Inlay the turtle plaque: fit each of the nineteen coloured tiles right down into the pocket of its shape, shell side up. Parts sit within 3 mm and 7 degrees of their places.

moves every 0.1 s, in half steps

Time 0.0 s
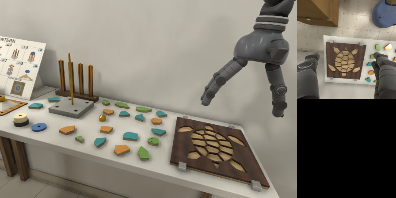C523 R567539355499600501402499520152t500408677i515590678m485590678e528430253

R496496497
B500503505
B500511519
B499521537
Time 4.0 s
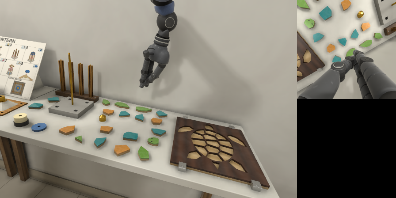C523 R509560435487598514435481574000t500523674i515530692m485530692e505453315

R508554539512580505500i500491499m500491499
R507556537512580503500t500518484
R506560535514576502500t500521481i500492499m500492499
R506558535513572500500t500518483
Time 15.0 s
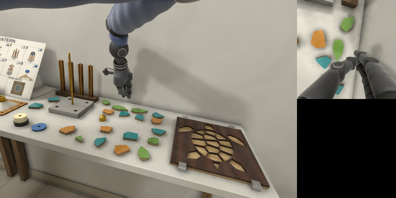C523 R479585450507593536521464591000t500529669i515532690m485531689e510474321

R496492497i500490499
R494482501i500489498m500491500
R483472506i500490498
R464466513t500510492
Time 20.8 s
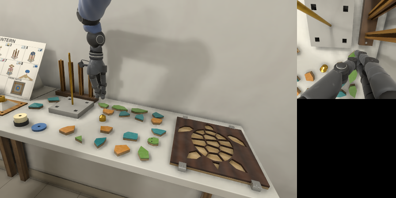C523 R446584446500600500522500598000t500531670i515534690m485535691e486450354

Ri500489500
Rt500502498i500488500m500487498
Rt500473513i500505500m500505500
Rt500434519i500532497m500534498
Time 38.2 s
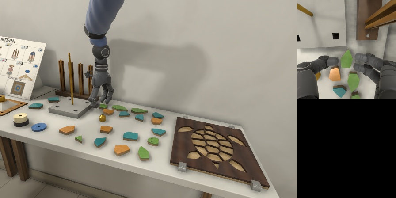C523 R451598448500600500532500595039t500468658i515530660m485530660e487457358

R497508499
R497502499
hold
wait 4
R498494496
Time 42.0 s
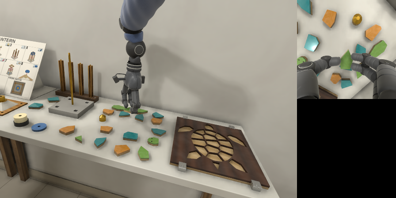C523 R492586422499600501459499591026t500474659i515521660m485523660e508463319

R574496451499456498500e510496457
R576496450499456498500e492454470
R584494444498452496500e486442476
R590494438499446498500e491456469
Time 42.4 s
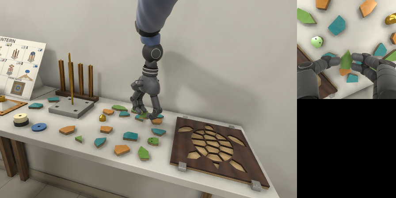C523 R509586411499600500431499572026t500474659i515521660m485523660e508456310

R595496436499442498500
R598496437499442498500
R598496437499442498500
R596496437500442500500
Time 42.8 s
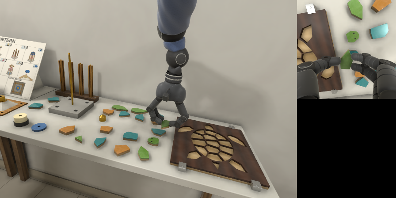C523 R528587400499600500409499542026t500474659i515521660m485523660e506447302

R595494436500442500500
R595494436499444498500
R595496436501446497500
R597496435501446497500e492488511
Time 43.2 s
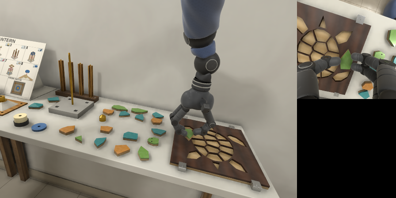C523 R551586385499600500400499496026t500474659i515521660m485523660e504441299

R599496434500448500500
R599496434500450500500
R596496437501454497500
R594498436501456497500
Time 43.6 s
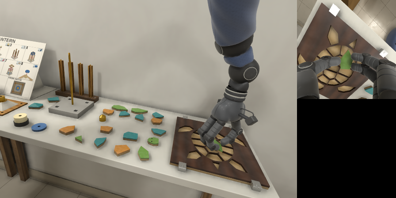C523 R573587371499600500409499459026t500474659i515521660m485523660e502439301

R582504444499464498500
R567512454499472498500
R543518470501482497500
R520520486502490499500
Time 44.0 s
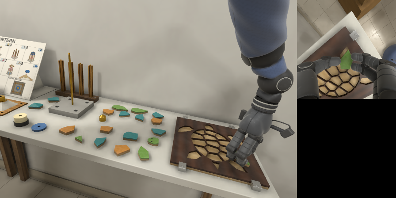C523 R588590362499600500420499440026t500474659i515521660m485523660e504443304

R504516494
hold
hold
hold
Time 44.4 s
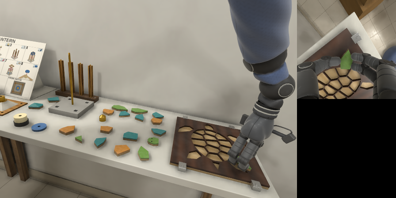C523 R589592361499600500421499439026t500474659i515521660m485523660e505445304

R495502503501500497500
R494508505
R493510504
R496510500
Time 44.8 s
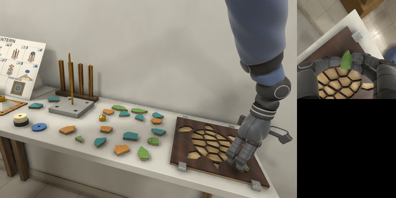C523 R588594362500600501421500439026t500474659i515521660m485523660e505446304

R497510499
R498510496
hold
hold
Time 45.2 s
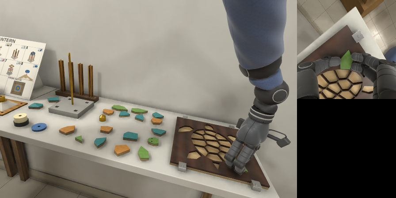C523 R588597362500600501421500439026t500474659i515521660m485523660e506448304

hold
R497496499t500502499i500498499m500497499
Rt500501500i500499500m500499500
Rt500499500i500501500m500501500
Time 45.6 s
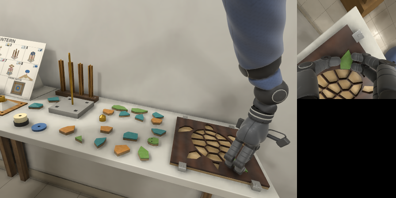C523 R588597362500600501421500439026t500474659i515521660m485523661e506448304

Rt500498500i500503500m500503500
Rt500496500i500504500m500504500
Rt500498500i500505500
hold
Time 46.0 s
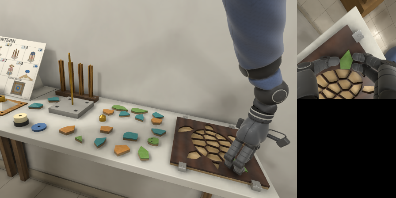C523 R588596362500600501421501439032t500471659i515525660m485526661e506448304

Rt500501500
hold
Rm500500499
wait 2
R496484497t500493500i500508500m500508500
R494468501500498500500
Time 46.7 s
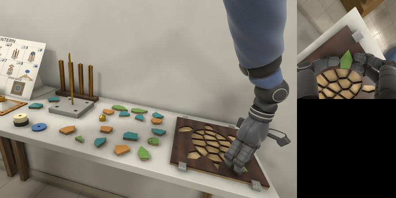C523 R588595362500600501421501439039t500468659i515530660m485530660e506447304

R478454513500496500500
R459452529500494500500t500497500
R433462550500492500500
R414478566500490500500
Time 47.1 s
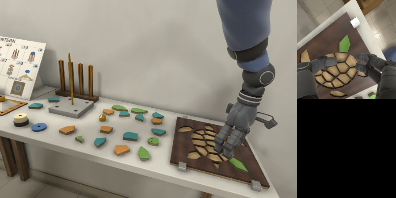C523 R577587371500600501424501435048t500464659i515535660m485535660e502439305

R403490574500488500500
R399494576501486502500
R399496576501484502500
R399498576501484502500
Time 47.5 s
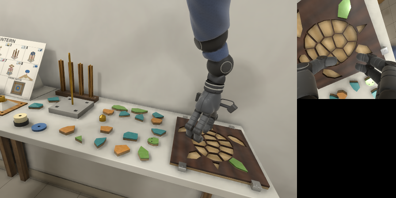C523 R557587387500600501432501427048t500464659i515535660m485535660e498434311

R398496579501484502500e485498552
R398496579500484500500
R397496577500484500500
R399496576501486502500
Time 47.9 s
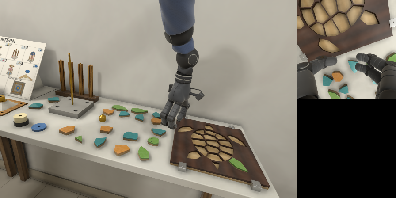C523 R535587405501600500441501420048t500464659i515535660m485535660e493431321

R402494577501486502500
R402496577501486502500
R401498575501486502500
R406500572503488501500
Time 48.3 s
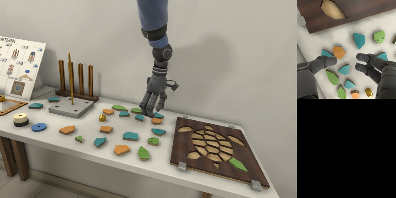C523 R517587419500600500448500415048t500464659i515535660m485535660e487431333

R419506562503490501500e476512561
R434514548501492502500
R457518530
R479520512501498502500
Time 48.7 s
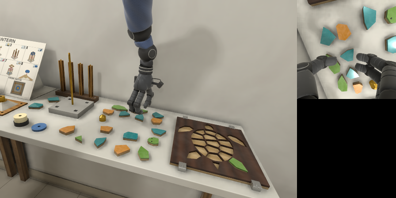C523 R502591431500600500453500412048t500464659i515535660m485535660e483432343

R492512502503498501500
hold
hold
hold
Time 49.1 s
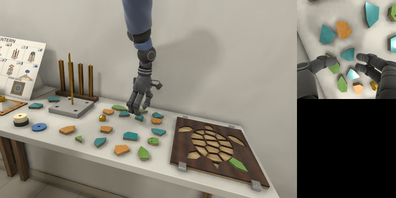C523 R502592431500600501454500411048t500464659i515535660m485535660e483433344

R496506497
R496516497
R498522496
R499520498
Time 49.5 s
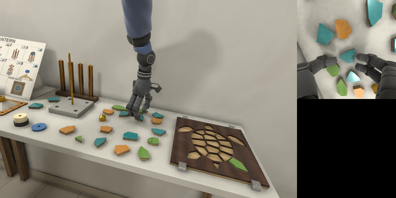C523 R501596431499600501454500411048t500464659i515535660m485535660e484435345

R499514498
R496508497
R496502497
hold
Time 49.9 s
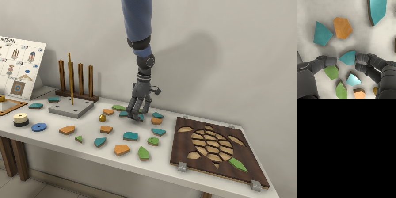C523 R501598431499600501454500411048t500464659i515535660m485535660e484437346

hold
Rt500504500i500496500m500496500
Ri500495500m500495500
Rt500504500i500495500m500495500
Rt500505500i500495500m500495500
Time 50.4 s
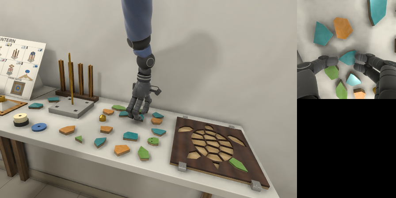C523 R501598431500600501454500411039t500468659i515530660m485530660e484437346

Rt500502500i500499500m500499500
Rt500504499i500498499m500498499
hold
Rt500504498m500497499
hold
Ri500497499
hold
R499494498
R499484498
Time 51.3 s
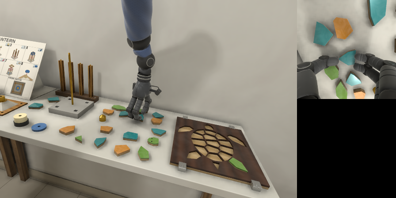C523 R501598431499600501454500411039t500469659i515530660m485530660e484437346

R501470497
R514452493500496500500
R533444486500492500500
R565452477500490500500
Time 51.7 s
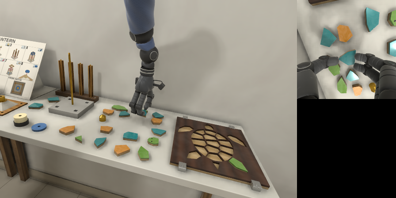C523 R505590430500600501456501410039t500469659i515530660m485530660e484432342

R592470470500488500500
R610486466500484500500
R616494464499482498500
R616496464499482498500
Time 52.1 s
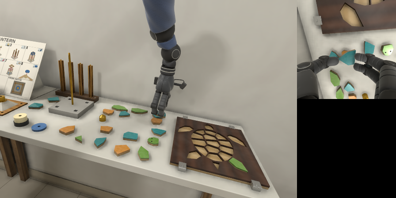C523 R528587423499600501467500406039t500469659i515530660m485530660e486433338

R616496464499482498500
R615496462499480498500
R615496462502480499500
R616494464502482499500
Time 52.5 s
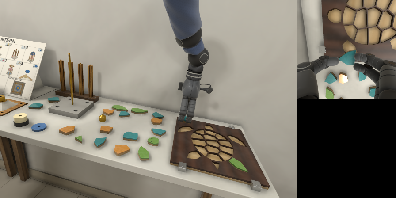C523 R550587417499600500479500402039t500469659i515530660m485530660e490438337

R616496464499482498500
R612498465499484498500
R606500466501486497500
R592506469501488497500
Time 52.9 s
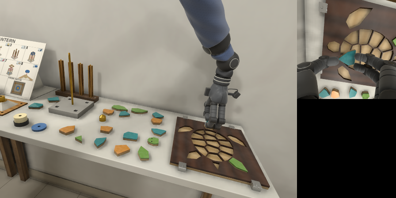C523 R578587409498600500493500400039t500469659i515530660m485530660e494448339

R568512476501490497500
R538520486
R514522493
hold
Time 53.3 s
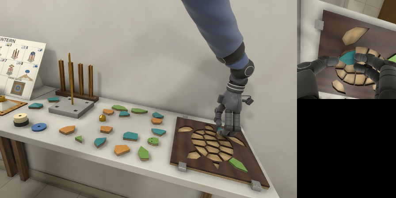C523 R588592405499600500497500400039t500469659i515530660m485530660e497456341

R496500497502500499500
hold
hold
R497502499500498500500
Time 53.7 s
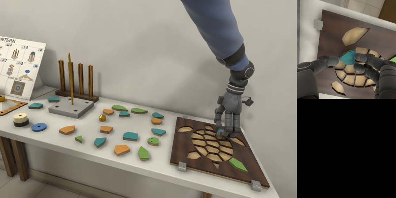C523 R588592405499600501497501400039t500469659i515530660m485530660e497456340

R497508499
R496510497
R498510496
R498510496
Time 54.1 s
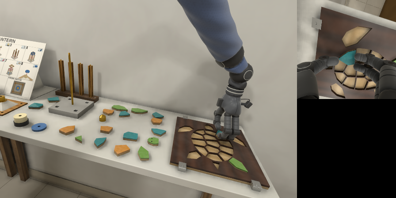C523 R588595405499600501498501400039t500469659i515530660m485530660e498458341

R496508497
hold
R497498499
hold
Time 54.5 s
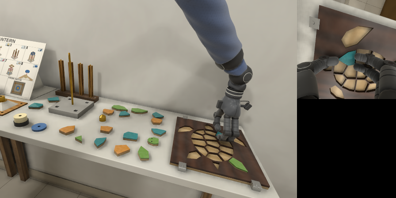C523 R588597405499600500498500400039t500469659i515530660m485530660e498459341

hold
Rt500502499i500499499m500498499
Rt500499500i500499500m500499500
Rt500498500i500502500m500502500
Rt500497500i500503500m500503500
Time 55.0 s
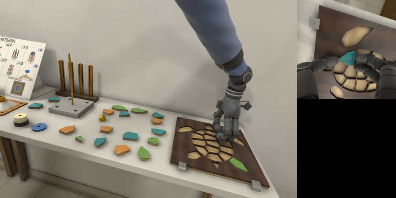C523 R588597405499600501498500400040t500468659i515530660m485531660e498459341

Rt500497500i500504500m500504500
hold
hold
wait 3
R495482498t500499501m500499500
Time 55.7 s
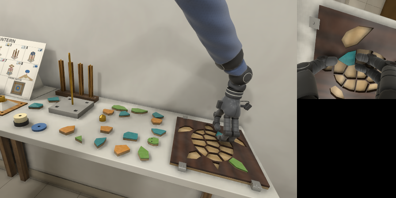C523 R588597405499600501498501400046t500465659i515534660m485534660e498459341

R492468497t500501500i500498499m500498499
R474456497t500502500i500497500m500497500
R452452492t500500499i500499500m500499500
R420460492500502500500t500504499i500496500m500496500
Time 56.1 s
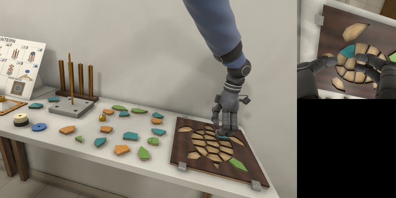C523 R583590405499600501498501400043t500466659i515532660m485532660e496450338

R395474491t500503499i500499500m500499500
R382488491498502501500t500504499i500498500m500498500
R376496492498502501500t500500501i500500501
R374498493498502501500
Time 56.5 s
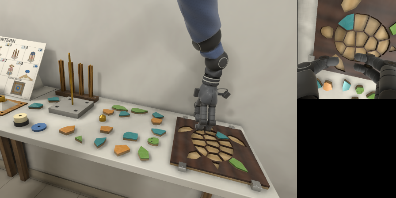C523 R559587404500600501497501400038t500469658i515530660m485530660e490434332

R375498490499504503500t500499500
R375496490
R375496490501502502500
R374496493500502500500e482474495
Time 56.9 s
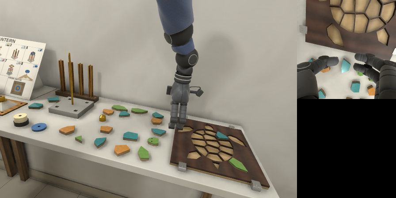C523 R533587402500600501494501400039t500468658i515530661m485530660e486424326

R374498493499502503500m500501500e483478502
R376498492499504503500
R376498492
R376496492
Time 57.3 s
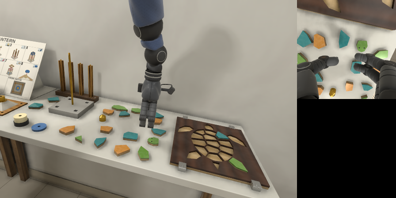C523 R506587401500600501492501400039t500468658i515530661m485530660e481418325

R376496492499502503500e487488509
R378498491
R385502492498502501500e507510505
R401508493e529532495
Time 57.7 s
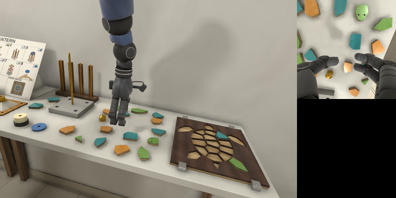C523 R480587399500600500491500400040t500468658i515530661m485531660e479415326

R423514493501502502500e526534503
R451520495
R472520498
R488512499
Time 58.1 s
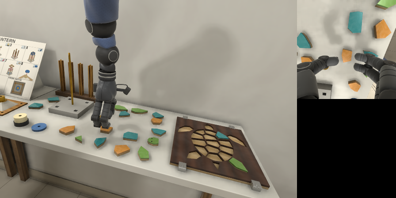C523 R469591399500600501490501401040t500468658i515530661m485531660e482420327

hold
hold
hold
R499506498
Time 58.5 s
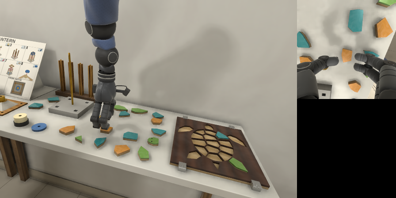C523 R469592399499600501490501401040t500468658i515530661m485531660e482420327

R499518498
R499524498
R497520499
R496514497
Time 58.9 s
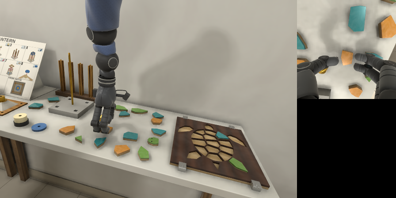C523 R469596399499600501490500401040t500468658i515530661m485531660e484424330

R496508497
R498502496
hold
hold
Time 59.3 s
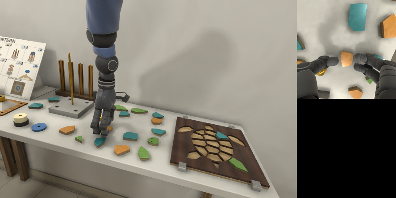C523 R469598399499600501490501401040t500468658i515530661m485531660e484425330

hold
Rt500505500i500494499m500492500
Rm500490500
Rm500495500
Rt500503500i500495500m500496500
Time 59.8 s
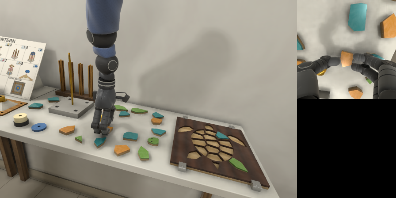C523 R469598399499600501490501401029t500473658i515525660m485523660e485425330

Ri500495500
Rt500499500i500500501
Rt500500499i500500499m500499499
Rt500501499i500499499m500498499
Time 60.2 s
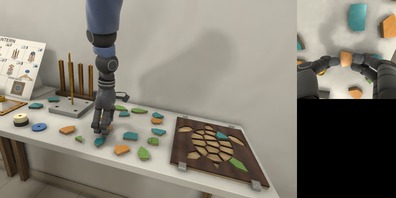C523 R469598399499600501490501401027t500473659i515523660m485522660e485425330

hold
Rt500503499i500497499m500497499
hold
hold
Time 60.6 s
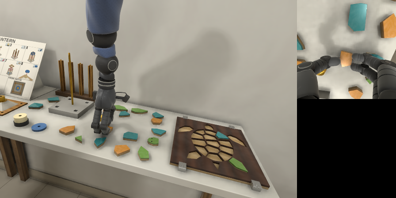C523 R469598399499600501490501401027t500473658i515523660m485522660e485425330

R497482499
R502468499m500497499
R518452500500502500500
R543444501e490474476
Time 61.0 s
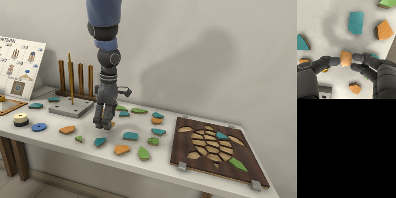C523 R471591399499600501489501401027t500473658i515523660m485522660e483421327

R579454506500504500500
R607474510500508500500
R623490511500508500500
R629496513499508498500e516524506
